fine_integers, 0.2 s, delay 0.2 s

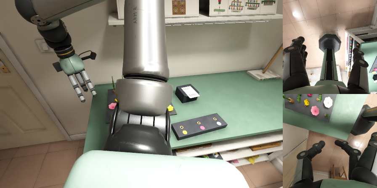R 340 -512 305, -11 -5 -99, -58 82 2, 26, tips 0 -23 145, 23 102 129, 0 21 146, -23 102 129. L 484 33 334, 0 0 -100, 0 -100 0, 126, tips 0 76 145, 23 -74 147, 0 -74 147, -23 -74 147. Base. Head -86 41. Camera 60 -86 644, 5 -76 -65, -100 -7 0
34011,-51199,30548,9153,-28757,246,2594,0,-2258,14487,2303,10232,12934,0,2106,14612,-2303,10234,12933,48394,3326,33391,-31413,1,33,12610,0,7573,14487,2303,-7402,14656,0,-7402,14656,-2303,-7403,14656,0,0,0,-14980,7104

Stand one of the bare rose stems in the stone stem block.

28776,-60069,25479,15500,-24859,1550,2636,0,-2232,14484,2303,10263,12979,0,2137,14621,-2303,10263,12979,48397,3273,33381,-31413,3,19,12610,0,7573,14487,2303,-7402,14656,0,-7402,14656,-2303,-7403,14656,-7,-3,3,-14978,7105
